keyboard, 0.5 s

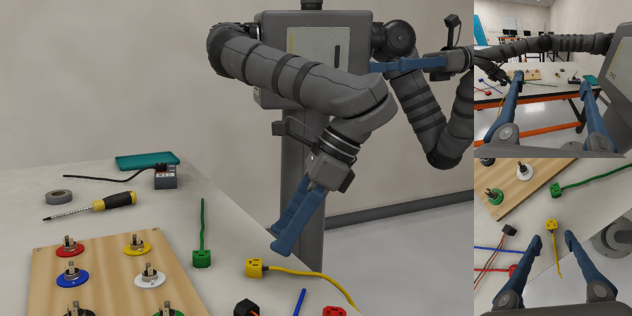R 74 317 651, -46 89 4, 9 0 100, 52. L 351 66 1016, -98 7 -18, -17 11 98, 124. Camera 389, 0 27 96, 100 1 0

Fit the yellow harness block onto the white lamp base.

R> a36 f37 e1 l1
